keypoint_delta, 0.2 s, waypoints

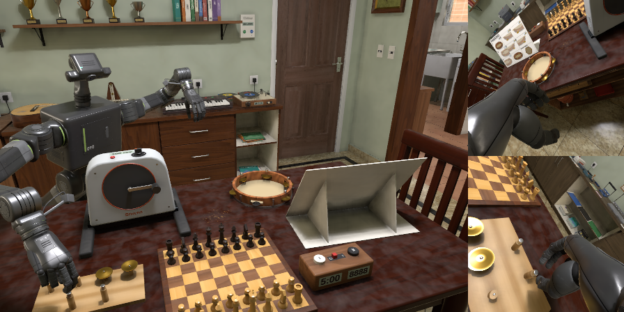R -430 593 623, 0 100 0, 79 0 -62, 20, tips 15 30 124, 24 65 125, 6 65 125, -10 40 66, -21 39 60. L -212 439 1556, 0 100 0, -58 0 81, 52, tips 15 -14 124, 21 -80 126, 4 -80 125, -13 -81 122, -28 -83 109. Base. Camera 1450, -1 38 92, 100 2 0

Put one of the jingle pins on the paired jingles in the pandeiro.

R500503501496499501504499496t500500500i500500500m500500500r500500500l500500499 L500500500498500504502500496t500500500i500500500r500500500l500500500 B500499500
